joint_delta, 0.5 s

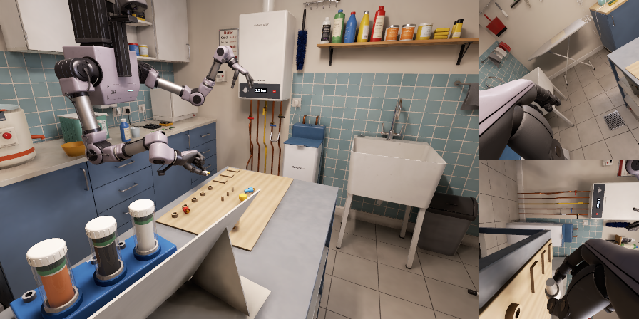R joints 8 3 103 55 -67 -113, 565 -139 80, 79 17 -59, -12 98 13, 7, tips 14 31 124, 22 62 125, 5 44 67, -11 40 59, -27 38 55. L joints 57 26 95 27 -115 2, 593 425 424, 0 0 -100, -100 0 0, 96, tips 15 12 123, 26 -105 124, 5 -106 125, -16 -106 122, -40 -102 103. Torso joints 795. Base. Camera 967 -1088 496, -23 92 -33, 97 25 1

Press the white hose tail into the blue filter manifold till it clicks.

R464505583330529739493t503512497i499488496m500501495r500501497l500501497 L500500500499500500500t500500500
